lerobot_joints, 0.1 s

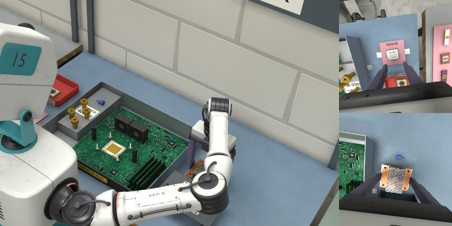R joints 112 52 -107 85 -76 91 -150, 511 -332 32, 0 1 -100, 3 -100 -1, 113. L joints 114 67 -100 113 -77 97 -131, 400 318 48, 1 0 -100, -5 100 0, 58. Torso joints 217. Base. Camera -529 -819 1265, 64 40 -66, 58 -81 7
{"right_j1.pos": 111.7, "right_j2.pos": 51.6, "right_j3.pos": -107.3, "right_j4.pos": 84.9, "right_j5.pos": -76.4, "right_j6.pos": 91.1, "right_j7.pos": -150.3, "right_grip.pos": 88, "left_j1.pos": 114.1, "left_j2.pos": 67.0, "left_j3.pos": -100.1, "left_j4.pos": 113.2, "left_j5.pos": -77.0, "left_j6.pos": 97.2, "left_j7.pos": -131.2, "left_grip.pos": 45, "t1.pos": 217.1, "forward.pos": 0.0, "left.pos": 0.0, "turn_left.pos": 0.0}

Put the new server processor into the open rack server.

{"right_j1.pos": 111.9, "right_j2.pos": 51.6, "right_j3.pos": -107.3, "right_j4.pos": 85.0, "right_j5.pos": -76.4, "right_j6.pos": 91.3, "right_j7.pos": -150.2, "right_grip.pos": 81, "left_j1.pos": 114.3, "left_j2.pos": 70.2, "left_j3.pos": -99.0, "left_j4.pos": 119.2, "left_j5.pos": -76.0, "left_j6.pos": 97.9, "left_j7.pos": -127.7, "left_grip.pos": 45, "t1.pos": 217.4, "forward.pos": 0.2, "left.pos": -0.1, "turn_left.pos": 0.0}
